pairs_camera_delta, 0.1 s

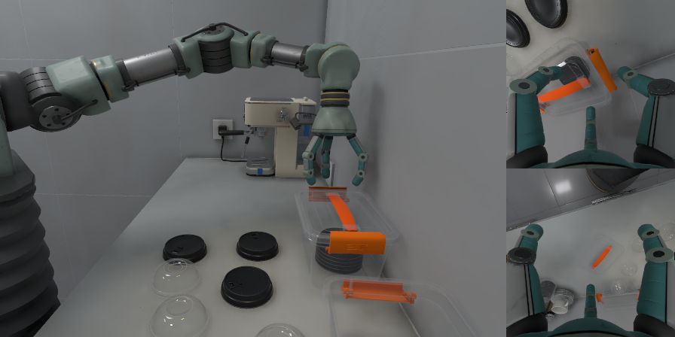R -273 55 218, -1 95 31, 73 -20 66, 142, tips 0 -82 147, 71 41 147, -71 41 147. L 170 18 676, -2 99 14, 2 -13 99, 89, tips 0 52 146, 45 -26 147, -46 -26 146. Camera 1275, 1 -95 -31

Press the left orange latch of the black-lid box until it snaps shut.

R: position x=+0 y=+0 z=+0 rotation rx=+0.0 ry=+0.0 rz=-0.1 | L: position x=+0 y=+18 z=+6 rotation rx=+0.5 ry=-0.5 rz=+0.1 grip=-9 thumb thumb_x=+0 thumb_y=-5 thumb_z=+0 index index_x=-4 index_y=+2 index_z=+0 middle middle_x=+5 middle_y=+2 middle_z=+0
